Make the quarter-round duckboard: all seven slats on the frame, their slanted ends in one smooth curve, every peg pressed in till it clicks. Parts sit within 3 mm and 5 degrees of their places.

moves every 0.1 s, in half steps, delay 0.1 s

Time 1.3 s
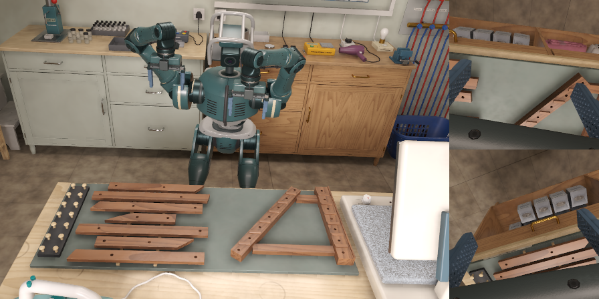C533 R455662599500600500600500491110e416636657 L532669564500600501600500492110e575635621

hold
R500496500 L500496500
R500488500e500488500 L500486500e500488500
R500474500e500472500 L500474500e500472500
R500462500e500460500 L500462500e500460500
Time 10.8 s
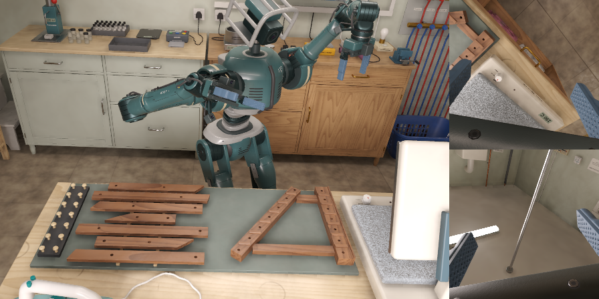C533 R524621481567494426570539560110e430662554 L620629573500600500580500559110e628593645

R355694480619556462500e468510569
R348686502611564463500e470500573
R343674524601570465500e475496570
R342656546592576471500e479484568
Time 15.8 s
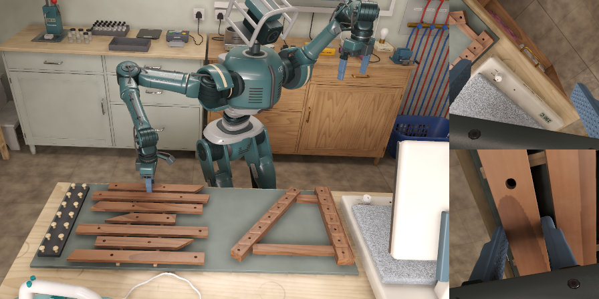C533 R445733533499600501502501400037e419649596 L620629573500600500580500559110e628593645

R500500500500500500490
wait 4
R500488500
R500478500
R500466503
R503458502
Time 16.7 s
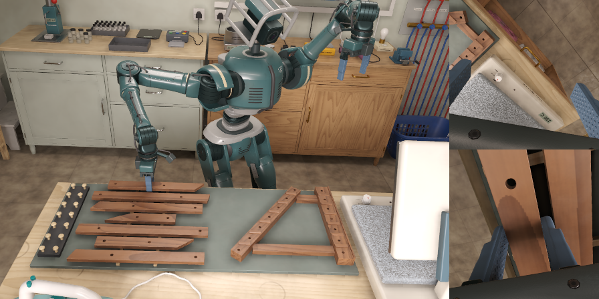C533 R446730533499600501502501400037e419648597 L620629573500600500580500559110e628593645

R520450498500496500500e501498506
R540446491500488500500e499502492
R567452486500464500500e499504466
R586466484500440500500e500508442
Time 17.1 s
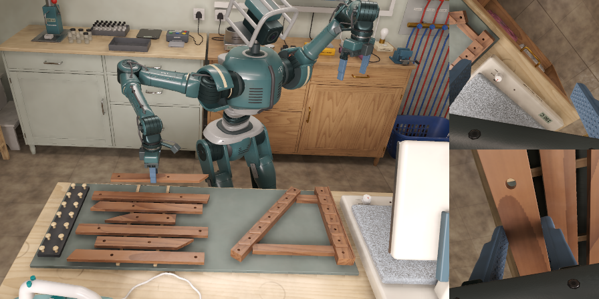C533 R451719532499600501509501400037e419648598 L620629573500600500580500559110e627594645

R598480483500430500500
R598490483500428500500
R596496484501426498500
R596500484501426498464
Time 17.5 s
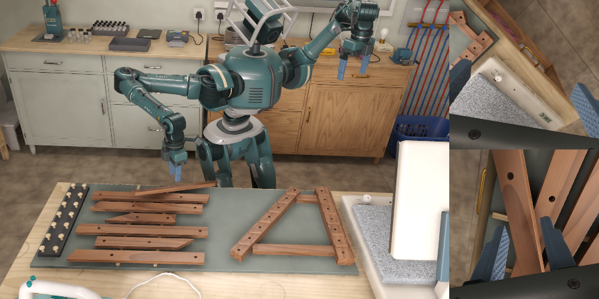C533 R472715528498600501557502418031e420649583 L620629573500600500580500559110e628593645

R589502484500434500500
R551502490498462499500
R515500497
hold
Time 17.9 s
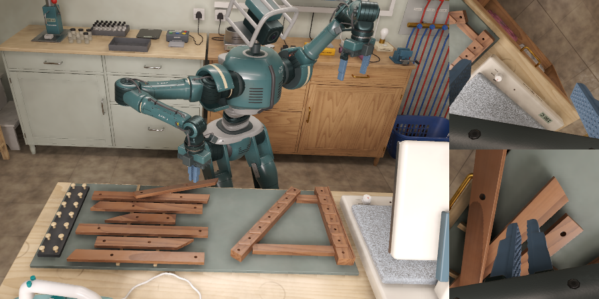C533 R486716525499600501583501445004e424652566 L620629573500600500580500559110e628593645

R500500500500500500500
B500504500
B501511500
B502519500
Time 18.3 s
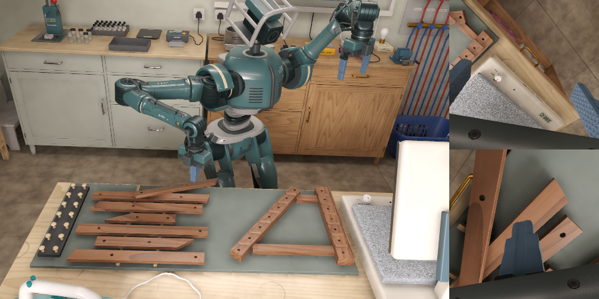C533 R487716526499600501584501445000e424652566 L621629573500600500580500559110e628593645

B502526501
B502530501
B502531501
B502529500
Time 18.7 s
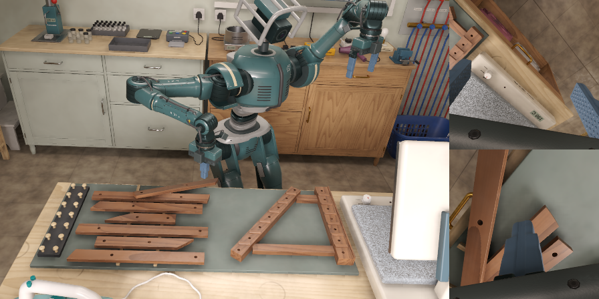C533 R497715532499600501584501445000e433652571 L631629580500600500580500560110e636593651

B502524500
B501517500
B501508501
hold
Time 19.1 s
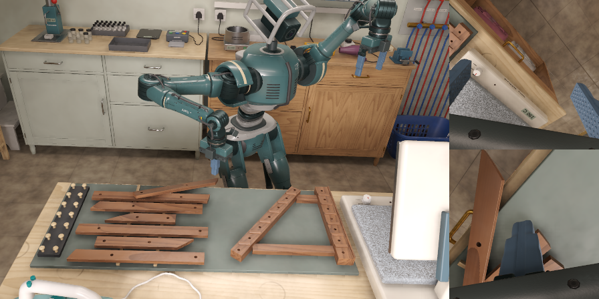C533 R505715537499600500584501445000e442652577 L639629585500600500580500560110e645593656

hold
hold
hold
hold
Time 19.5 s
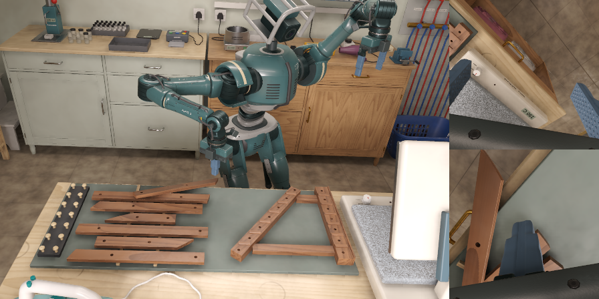C533 R505716536499600501584501445000e442652577 L638629585500600500580500560110e646593656

hold
R488500499498504499500
R472500496495510496540
R448500495489518494540
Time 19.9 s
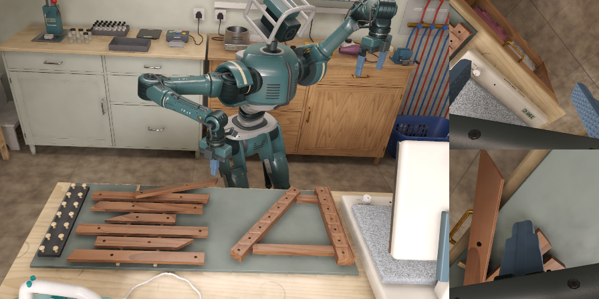C533 R503715536499600500582500443000e442652578 L639629585500600500580500560110e646593657

R425500492485524493540
R405500488481530492540e480486609
R396504484479534491500e486496611
R394520485478534493500
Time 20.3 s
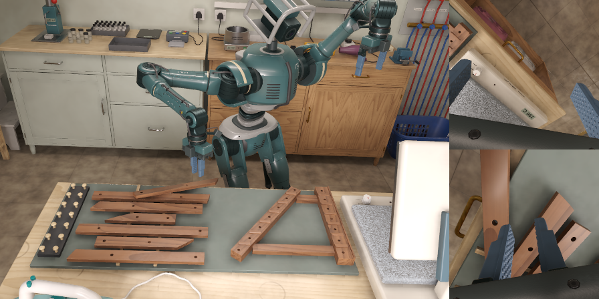C533 R486715534503599488570489430029e438648596 L638629585500600500580500560110e646593657

R400536488478530495500
R421542491482524496500
R442540493488518499500
R462532496493512499500
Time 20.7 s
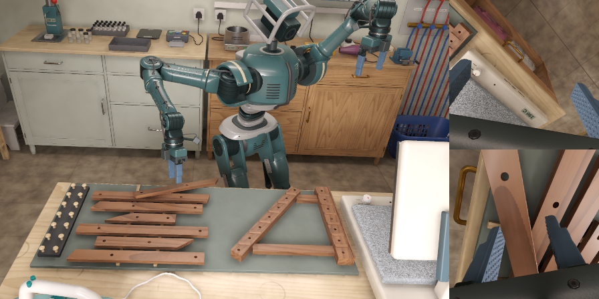C533 R467723532503596473554476420046e437649613 L638629585500600500580500560110e646593657

R477522497494508501500e500510510
R488510499e499512507
R496504499e500504500
R498502499500500500500
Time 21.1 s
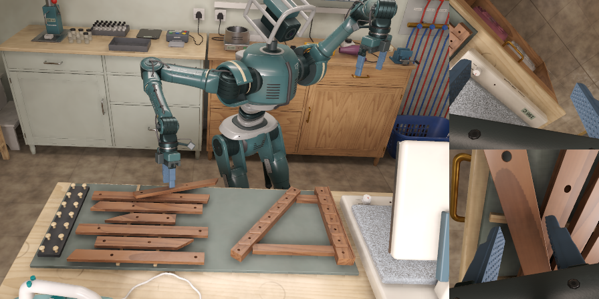C533 R463727531502595470550473418046e438651615 L638629585500600500580500560110e646593657

hold
hold
R498506496502500501500
R495512491
R496518489503502500500
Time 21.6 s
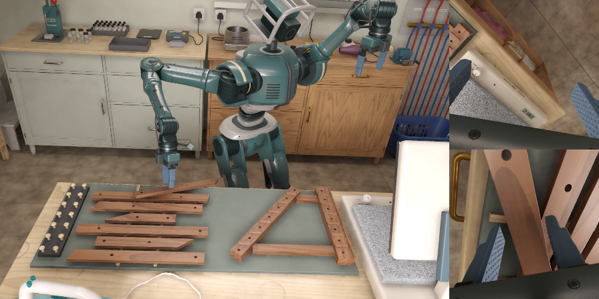C533 R462727531502595470550473418046e437651615 L639629585500600500580500560110e646593657

R499518492
R501514496
R500508497
hold
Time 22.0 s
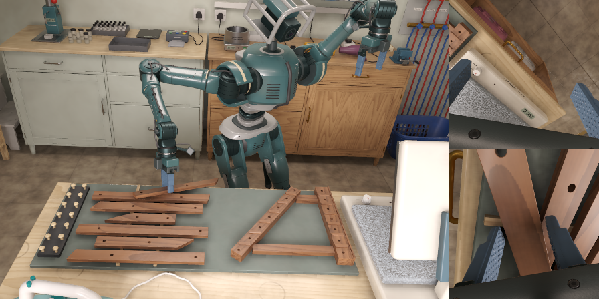C533 R462731529502596471549474417046e437651611 L638629585500600500580500560110e646593657

hold
R500500500500500500460
R500500500500500500460
R500500500500500500460
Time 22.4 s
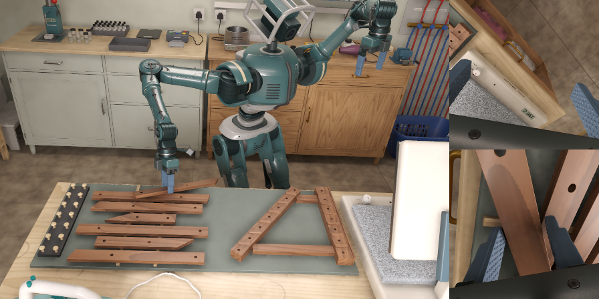C533 R462731529502596471549474417041e437651611 L639629585500600500580500560110e646593657

R500500500500500500462
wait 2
R502490501
R500478503
R499466502
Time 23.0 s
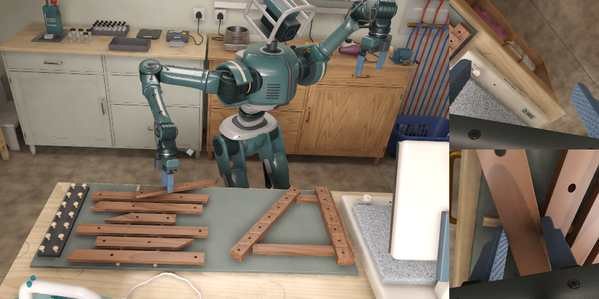C533 R462731529501596471549474417037e437651611 L638629585500600500580500560110e646593657

R500460500e503496510
R501458498e501498511
R504460498500498500500e501496508
R528464494502490501500e499494492
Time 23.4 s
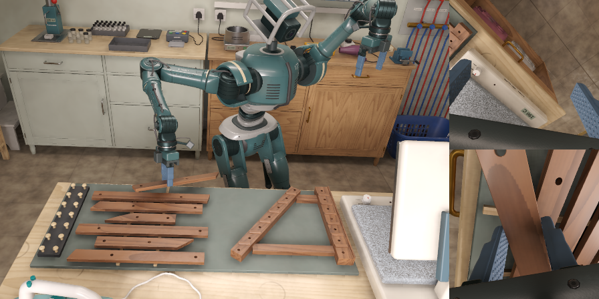C533 R462723529501596471549474417037e437650614 L639629585500600500580500560110e646593657

R557468492502478501500e500496472
R587476487504456501500e497498452
R602484487507438501500e499506430
R609492484509430502500e503510413
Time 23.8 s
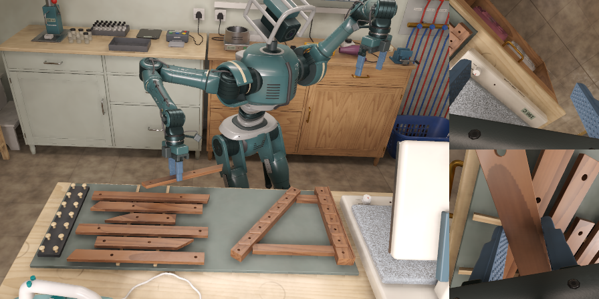C533 R473716527505596474563476426037e437649609 L639629585500600500580500560110e646593657

R609496484508428503500e509512405
R608500486506428505500e518512397
R608500486506428505500e527516391
R606500485505428507500e535520388
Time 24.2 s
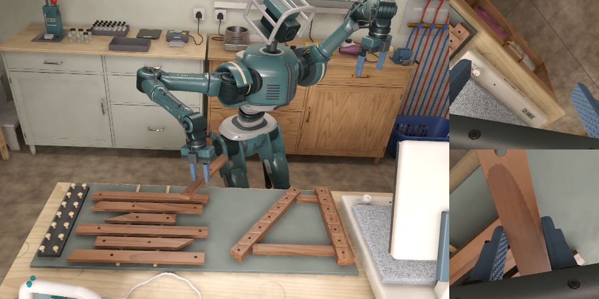C533 R496715524514598485593482467037e439651589 L639629585500600500580500560110e645594656

R605502486505428507500
R605498483502428507500
R604502485502428507500
R605500483499428507500
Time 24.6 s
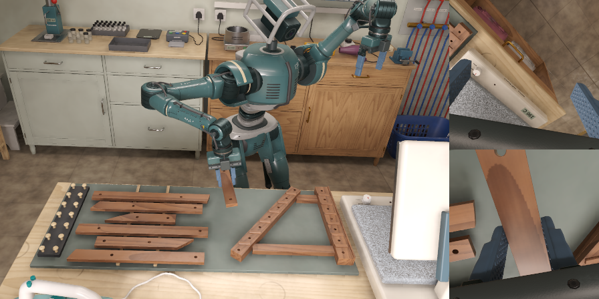C533 R519716521514599497597487519037e448656565 L638629585500600500580500560110e646593657

R605500483499428507500
R606500482499428507500
R605502481497428508500
R603508482495428506500
